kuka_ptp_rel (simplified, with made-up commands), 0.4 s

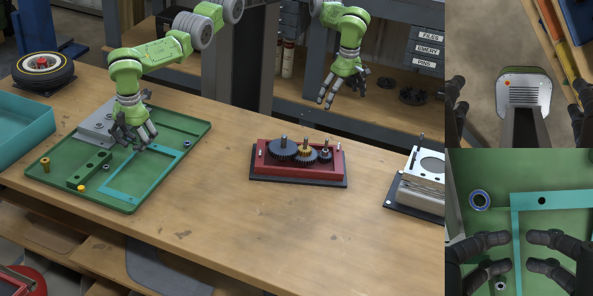R joints 63 5 67 29 132 131 39, 298 -629 42, -2 4 -100, 87 50 0, 15, tips 18 -15 131, 18 16 130, -18 16 130, -18 -16 130. L joints -26 -37 80 66 126 140 -118, 386 46 31, 0 0 -100, 0 -100 0, 126, tips 18 74 147, 18 -74 147, -18 -74 147, -18 74 147. Torso joints 684. Base. Camera 1491 -1130 984, -67 44 -60, 54 84 2

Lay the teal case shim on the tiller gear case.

R: PTP_REL {A1 0.03, A2 0.02, A3 0.71, A4 -0.23, A5 -0.60, A6 0.89, A7 -0.63}
R: GRIP(16.0)
R: SET_thumb({thumb_x 0.0, thumb_y -1.5, thumb_z 1.0})
R: SET_index({index_x 0.0, index_y 1.7, index_z 1.8})
R: SET_middle({middle_x 0.0, middle_y 1.6, middle_z 0.8})
R: SET_ring({ring_x 0.0, ring_y -1.1, ring_z 1.0})
